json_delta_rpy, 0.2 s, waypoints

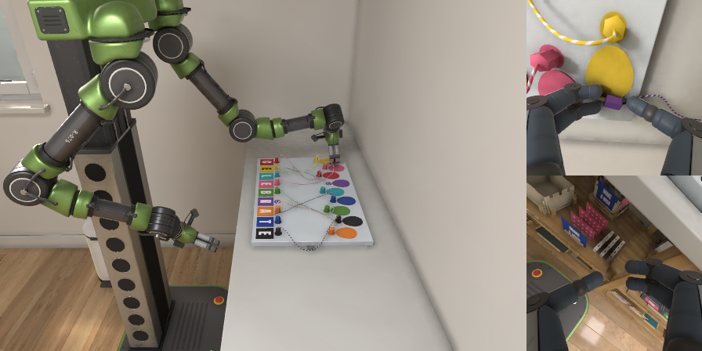R 212 -126 801, 74 20 -64, 57 -69 44, 25, tips 0 -21 130, 12 21 131, -12 21 130. L 664 330 882, 11 0 -99, 0 100 0, 29, tips 0 23 129, 12 -22 131, -12 -23 131. Base. Camera 418 -1103 1629, -3 87 -50, 100 2 -3

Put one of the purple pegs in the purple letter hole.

{"right": {"position": {"x": -0.1, "y": -0.2, "z": 0.0}, "thumb": {"thumb_x": 0.0, "thumb_y": -0.6, "thumb_z": 0.5}, "index": {"index_x": 0.0, "index_y": -0.1, "index_z": 0.1}, "middle": {"middle_x": 0.0, "middle_y": -0.3, "middle_z": -0.1}}, "left": {"position": {"x": 0.0, "y": -0.1, "z": 3.0}, "grip": 0.24, "thumb": {"thumb_x": 0.0, "thumb_y": 0.7, "thumb_z": 0.1}, "index": {"index_x": 0.0, "index_y": -0.5, "index_z": 0.2}, "middle": {"middle_x": 0.0, "middle_y": 0.1, "middle_z": 0.0}}}
